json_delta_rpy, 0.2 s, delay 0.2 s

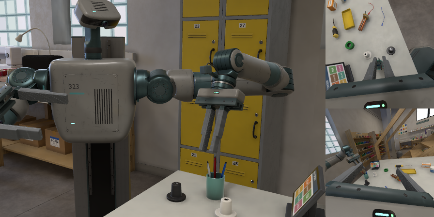R 575 -17 265, 18 98 -7, 91 -19 -36, 128. L 432 360 140, 40 -27 -87, -67 -73 -9, 21. Camera 1311 191 427, -98 5 -20, 5 100 1

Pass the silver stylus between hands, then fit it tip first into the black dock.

{"right": {"position": {"x": 0.2, "y": 0.3, "z": 0.0}}, "left": {"position": {"x": 3.5, "y": 0.6, "z": -14.6}}}
